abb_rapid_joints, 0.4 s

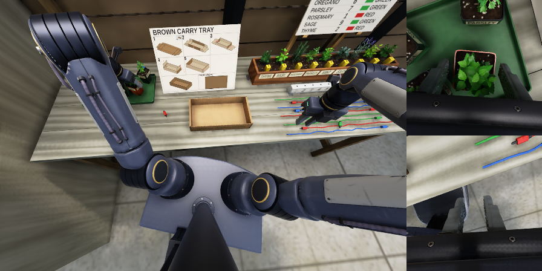R joints 6 3 -7 110 -21 65 -3, 359 -336 163, 0 0 -100, 0 -100 0, 26. L joints 3 33 -47 87 34 46 -71, 497 482 76, 34 -6 -94, -16 -99 0, 71. Torso joints 452. Base. Camera 30 11 641, 38 7 -92, 18 -98 0
T_ROB_R: MoveAbsJ [5.7,2.8,-6.5,109.7,-21.5,64.9,-3.3], vmax, fine, tool0;
T_ROB_R: g_MoveTo 26.4;
T_ROB_L: MoveAbsJ [3.0,33.2,-46.7,87.1,34.0,45.9,-71.1], vmax, fine, tool0;
T_ROB_L: g_MoveTo 71.3;
Set_torso [452.1];
Set_base [0.0,0.0,0.0];

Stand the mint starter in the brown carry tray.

T_ROB_L: MoveAbsJ [3.0,33.2,-46.8,87.1,34.0,46.1,-71.1], vmax, fine, tool0;
T_ROB_L: g_MoveTo 32.5;
Set_base [0.0,-0.2,0.0];
